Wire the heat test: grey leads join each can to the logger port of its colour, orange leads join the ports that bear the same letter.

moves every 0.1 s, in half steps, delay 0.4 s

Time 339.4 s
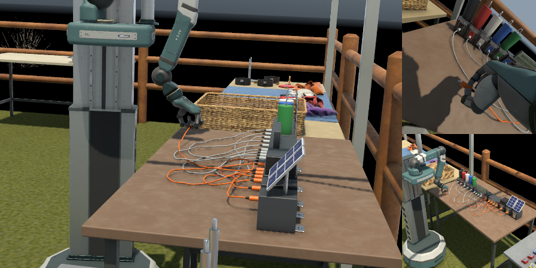C512 R497612800502599515596503471000t518536605i519556607m507544566e490476796

R514466415521554503500
R515466413520552502500
R514466412520552502500
R514468412520554502500
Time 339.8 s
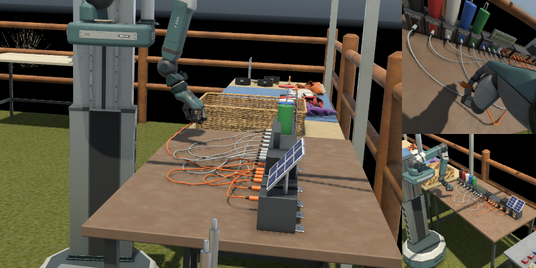C512 R501603783507595529576514436000t518536605i519556607m507544564e485463782

R515466410520554502500
R515462407518554501500
R515460402518554501500
R516460398518552501500
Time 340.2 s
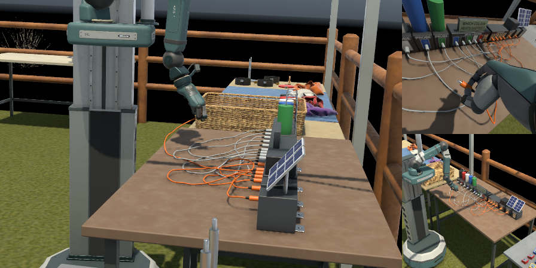C512 R505595765519590539545527415000t518536605i519556607m507545563e477454770

R516460400516546501500
R513468422511534500500
R507480449506520500500
R502490474501508499500
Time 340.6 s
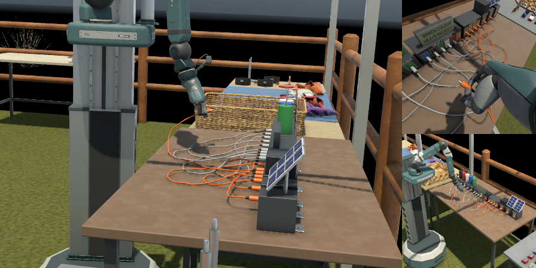C512 R510587745535584541507541409000t518536605i519556607m507545563e469447763

hold
R500500497500500500500
R499500499
hold
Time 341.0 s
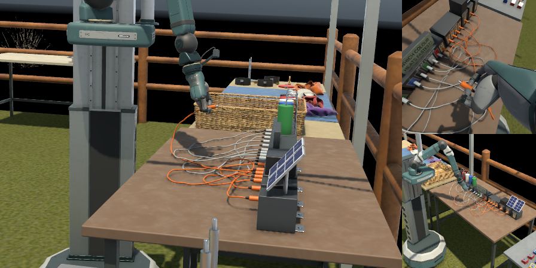C512 R514581731544581538487548413000t518536605i519556607m507545563e464445758

hold
B504500500
B511500500
B519500500
